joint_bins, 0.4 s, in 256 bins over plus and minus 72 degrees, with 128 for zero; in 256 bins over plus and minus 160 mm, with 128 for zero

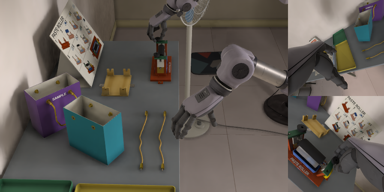R joints -33 52 94 40 -23 14, 315 -551 127, -1 0 -100, 100 -5 -1, 18, tips 6 31 123, 22 63 125, 5 64 125, -12 42 56, -28 40 51. L joints -12 18 131 12 -81 12, 400 321 287, 0 0 -100, -100 0 0, 96, tips 15 12 123, 26 -105 124, 5 -106 125, -16 -106 122, -40 -102 103. Torso joints 663. Base. Camera 698 1204 1041, -14 -81 -57, -98 19 -3

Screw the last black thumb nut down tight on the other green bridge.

137 108 130 65 91 213 1 131 128 128 128 127 128 128 128 128 128 128 128 128 129 127 128 129 128 129 128 129 255 128 128 128 128 128 128 128 128 128 128 128 128 128 128 128 128 128 128 128
